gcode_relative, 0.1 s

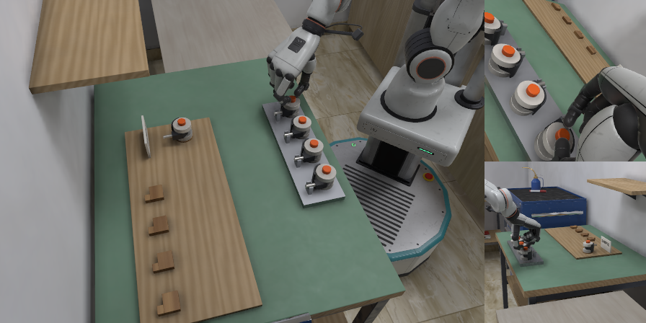R 322 -282 67, 5 -1 -100, 97 -22 5, 9, tips 25 44 154, 25 86 157, 9 62 97, -14 59 85, -30 57 77. Base. Camera 1125 85 827, -53 -36 -77, -55 84 -1

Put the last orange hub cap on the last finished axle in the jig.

G91 G1 X-10.9 Y2.2 Z1.6 A0.0 B0.0 C0.0 S14.1
M100 (index) 0.0 2.8 -0.4
M100 (middle) 0.0 -0.1 3.6
M100 (ring) 0.1 0.0 3.0
M100 (little) -0.1 -0.2 2.5
